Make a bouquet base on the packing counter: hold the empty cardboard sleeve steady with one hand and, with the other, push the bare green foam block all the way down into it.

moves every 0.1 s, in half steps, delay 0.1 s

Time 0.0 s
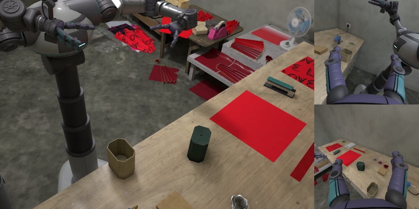C542 R460585399597517485485497401083t500450596i508549597m492549597e365586391 L512619467437507423424473559083t500550596i508451597m492451597e500621540

hold
R500504500 L500504500
R500516500e500516500 L500516500e500516500
R500532500e500534500 L500532500e500534500
R500544500e500544500 L500544500e500544500
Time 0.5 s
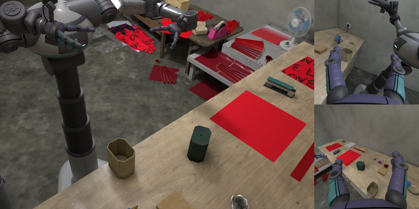C542 R460588399597517485485497401083t500450596i508549597m492549597e365587391 L512621467437507423424473559083t500550596i508451597m492451597e500622540

R500552500e499548498 L500552500e500544500
R498552501e499548498 L500552500e500544500
R498544501e500544500 L500542500e500542500
R500538500e500540500 L498538501e500542500
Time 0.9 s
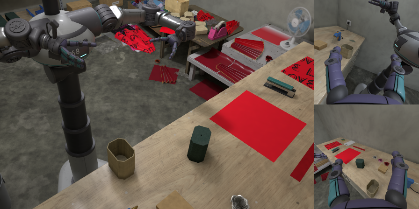C542 R460599399597517485485497401083t500450596i508549597m492549597e365597391 L512632467437507423424473559083t500550596i508451597m492451597e500632540

R500538500e500540500 L498538501e500542500
R500540500e500540500 L500540500e500540500
R500538500e500540500 L500538500e500540500
R501528502e501534504 L500528500e500538500
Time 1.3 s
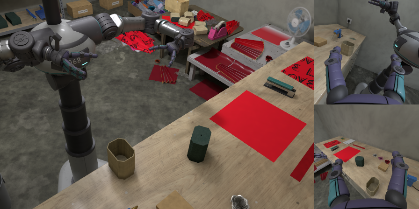C542 R460607399597517485485497401083t500450596i508549597m492549597e365606391 L512641467437507423424473559083t500550596i508451597m492451597e500641540

Re501520504 L500514500e499524498
R500502500
hold
hold
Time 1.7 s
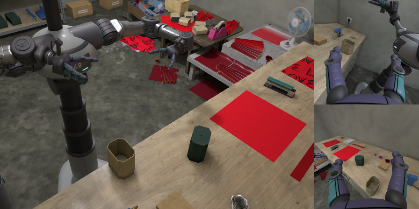C542 R460610399597517485485497401083t500450596i508549597m492549597e365611391 L512643467437507423424473559083t500550596i508451597m492451597e500646540

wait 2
Lt500503498i500497498m500497498
Lt500511494i500489494m500489494
Lt500518488i500481488m500481488
Lt500519485i500480485m500480485
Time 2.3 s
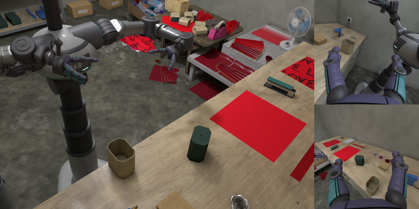C542 R460610399597517485485497401083t500450596i508549597m492549597e365611391 L512644467437507423424473559083t500554594i508447595m492447595e500646540

Lt500513488i500486488m500486488
hold
hold
hold
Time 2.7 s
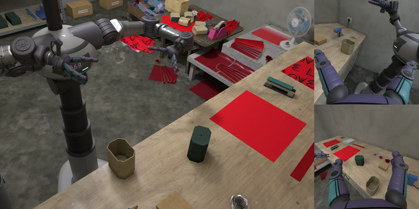C542 R460610399597517485485497401083t500450596i508549597m492549597e365611391 L512644467437507423424473559083t500572580i508429582m492429582e500646540

hold
Rt500496498i500504498m500504498
Rt500489494i500512494m500512494
Rt500482488i500519488m500519488
Rt500481485i500519485m500519485
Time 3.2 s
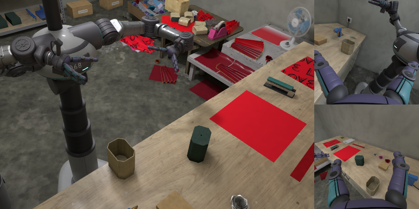C542 R460610399597517485485497401083t500446594i508553595m492553595e365611391 L512644467437507423424473559083t500573579i508427580m492427580e500646540

Rt500487488i500513488m500513488
Ri500507493m500507493
hold
hold
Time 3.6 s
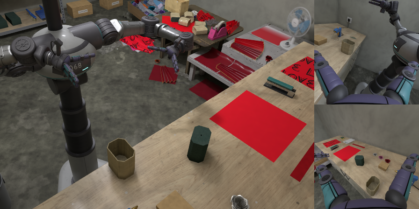C542 R460610399597517485485497401083t500428580i508570583m492570583e365611391 L512644467437507423424473559083t500573579i508427580m492427580e500646540

R499510496500498500500t500501500i500501499m500501499 L504500493504494501500t500499501i500501501m500501501
R498520492501494502500t500504504i500496503m500496503 L507504481510486499500t500496504i500504504m500504504e501490502
R499530490499490502500t500504504i500496504m500496504 L511508472515478500500t500495504i500504504m500504504e501488502
R500538485499488502500t500504504i500496504m500496504 L513510465517472501500t500496504
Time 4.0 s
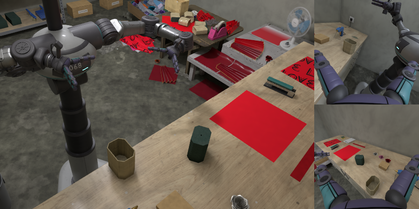C542 R460612398598517487487497401083t500430582i508571582m492571582e364612391 L513644465441510420421471555083t500571580i508429582m492429582e500645540

R499546484499488504500t500503503i500495504m500495504 L516510462521468500500t500497503
R501552481499486504500t500502501i500496503m500496503 L515512460521468500500t500496504
R500554479501484504500 L515512460521468500500t500497502i500494494m500494494
R500554479499484504500t500501501i500499501m500499501 L515510460521470500500t500498502
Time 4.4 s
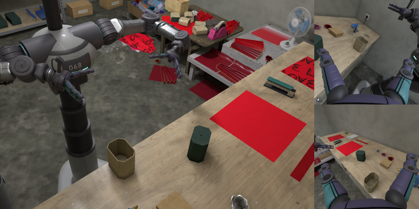C542 R460622395598520496497496400083t500434585i508565587m492565587e363617389 L516647457460522411412464531083t500567585i508433586m492433586e501643540

R502548485499486504500 L513508467516474499500t500497502i500499499m500499499
R502540487501488504500t500506505i500496503m500496503e517446516 L511508472515478500500t500500499i500498498m500498498
R500536485499490502500t500502501i500499500m500499500e526430524 L511508474515480500500t500500499i500502502m500502502
R496540480499488502500t500504502i500498501m500498501e532450516 L512508471516476499500t500501499i500503502m500503502
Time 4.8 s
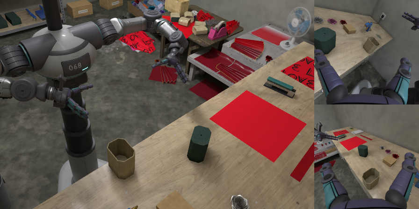C542 R460632391597523507508497400083t500435587i508564588m492564588e364612390 L519649450478534409408462508083t500563587i508430583m492430583e503638538

R498552478499486504500t500498498i500501498m500501498e535478500 L515510464519470501500i500503502m500503502
R498558480500484506500t500498499 L515510458521468500500i500503502m500503502
R500558479500484506500 L515512458521468500500t500498502i500501501m500501501
R500556479499484504500 L517510460521468500500t500489507i500507505m500507505
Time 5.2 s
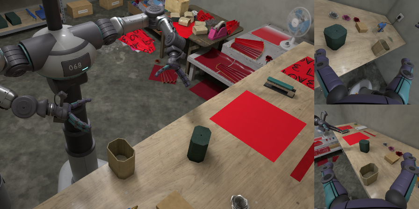C542 R460643387595525516518496402083t500436587i508563588m492563588e371606392 L523651442496546411409462484083t500565586i508433585m492433585e506630533

R500556479499484504500 L517510460521468500500t500501500i500503502m500503502
R500558479499482504500i500502499m500502499 L517510460521468500500t500503498
R500558479499482504500 L517510460519468501500e482410409
R500556479501484504500 L517510460521466500500e479432406
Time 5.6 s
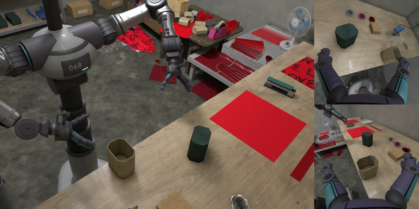C542 R460655383592529528531496405083t500436587i508562588m492562588e380609388 L527654433515559421415467458083t500563588i508437588m492437588e507611518

R500556479499484504500 L517510458521466500500e479454408
R500556479499484504500 L517510458521468500500e480470410
R501556481499484504500 L517510458519468501500e479482412
R503554480499484504500 L517510460519468501500
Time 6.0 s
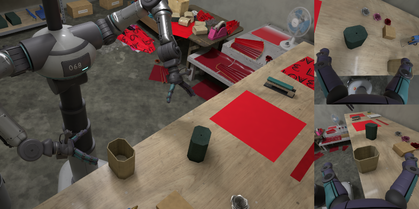C542 R460668378586532539542497409083t500436587i508564587m492564587e389617385 L531657424533571437428475435083t500564587i508437588m492437588e503600499

R503554480499484504500 L516512462521468500500
R504554486499484504500 L515518466521468500500
R508550493499484504500 L514522471519470501500
R513538502499484504500 L513526480519470501500
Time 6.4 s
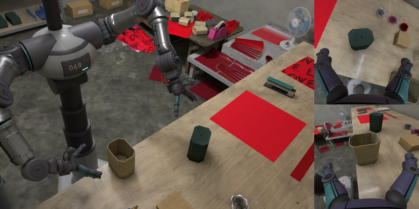C542 R461680374580535549553498415083t500436587i508564587m492564587e398628383 L535660416545579458446486417083t500564587i508436588m492436588e499601482

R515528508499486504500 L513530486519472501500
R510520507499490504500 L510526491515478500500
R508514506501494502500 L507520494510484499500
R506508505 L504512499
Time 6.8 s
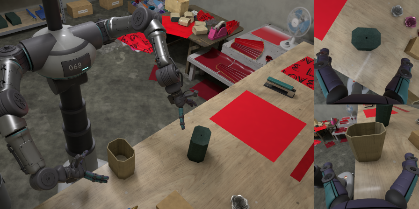C542 R463687375573537557562500421083t500436587i508564587m492564587e404636384 L538666413551583478464498407083t500565587i508436588m492436588e497608470

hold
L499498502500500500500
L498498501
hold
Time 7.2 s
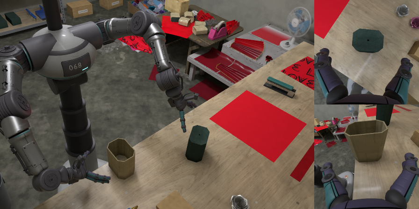C542 R464688376572537558563500422083t500436587i508564587m492564587e405637385 L538668413552584482468500405083t500565587i508436588m492436588e496610468

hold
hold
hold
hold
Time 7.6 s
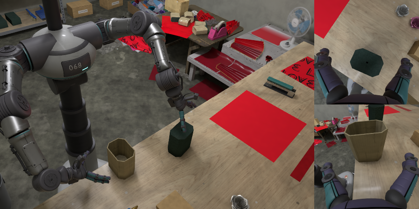C542 R464688376572537558563500422083t500436587i508564587m492564587e405637385 L538668413552584482468500405083t500565587i508436588m492436588e496610468

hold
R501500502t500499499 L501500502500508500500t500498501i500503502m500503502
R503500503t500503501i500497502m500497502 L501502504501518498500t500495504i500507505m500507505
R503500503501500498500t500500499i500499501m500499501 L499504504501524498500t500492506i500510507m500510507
